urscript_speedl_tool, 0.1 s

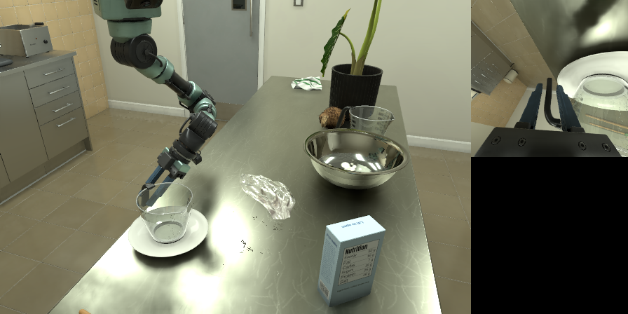R -238 538 795, -62 73 -26, 64 29 -71, 29. Camera 600, 0 47 88, 100 0 0

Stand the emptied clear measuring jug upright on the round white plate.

speedl(in_tool([0.001, -0.003, -0.122, 0.00, 0.00, 0.00]), a=5)
rq_move(163)
